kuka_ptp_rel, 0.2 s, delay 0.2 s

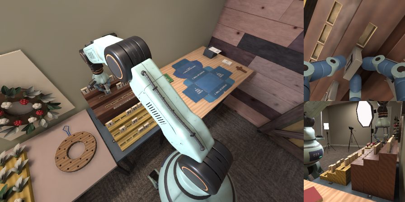R joints -6 45 65 -1 62 7, 620 69 214, 1 0 -100, 100 0 1, 24, tips 0 -22 146, 16 11 145, -16 11 145. Torso joints 287. Base. Camera 30 164 790, 46 -37 -80, -63 -78 0

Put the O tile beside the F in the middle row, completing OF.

PTP_REL {A1 1.91, A2 -4.47, A3 6.68, A4 0.25, A5 -2.22, A6 -1.99}
GRIP(33.5)
